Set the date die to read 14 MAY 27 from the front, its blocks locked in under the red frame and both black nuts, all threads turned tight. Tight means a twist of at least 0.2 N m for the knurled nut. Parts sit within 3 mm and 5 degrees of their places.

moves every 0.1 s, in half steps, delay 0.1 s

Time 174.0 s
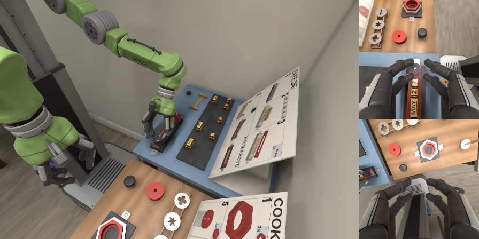C547 R442597297505600501436504423030t518477647i518522646m482522646r482477647e374557333 L480629346474582449411500545020t518518646i518482646m482482647r482518647e431558415

L458500443
L478500439
L515502461m500511498
L545496509m500506499
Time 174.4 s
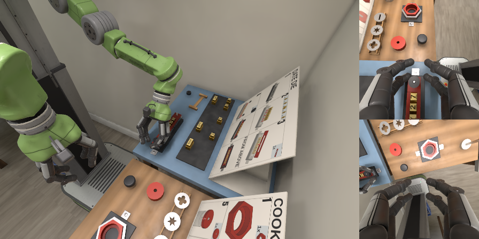C547 R442596298505600500436504423030t518477647i518522646m482522646r482477647e374557333 L478629338475582449411500545020t518518646i518482646m482479647r482518647e433558411

R498500498 L548498551m500502500
L514500559r500497498
L481498549m500499500r500488496
L476498528r500492497
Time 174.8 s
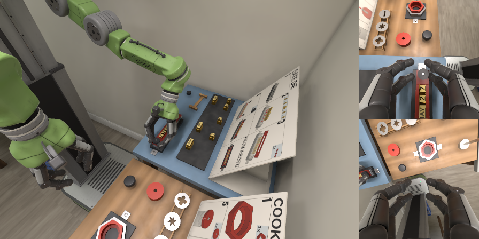C547 R441597297506600501436504423030t518477647i518522646m482522646r482477647e374557333 L483629345474582448410500544020t518518646i518482646m482483647r482521648e432558414

Lr500498499
hold
L496500496
L496500496t500498500i500502500m500503500r500499500
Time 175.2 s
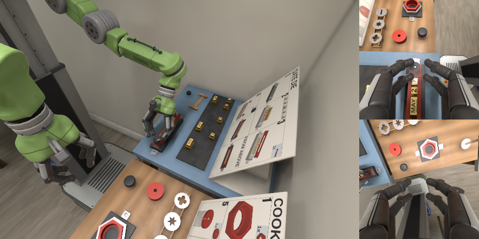C547 R442596298505600501436504423030t518477647i518522646m482522646r482477647e374557333 L481629347474582448411500545020t518518646i518482646m482481646r482517646e431558415

L497500488i500504499m500504499r500497500
L499500480t500494498i500509497m500509497r500492497
L496502476t500496499i500507498r500493498
L492500474t500498499m500506499
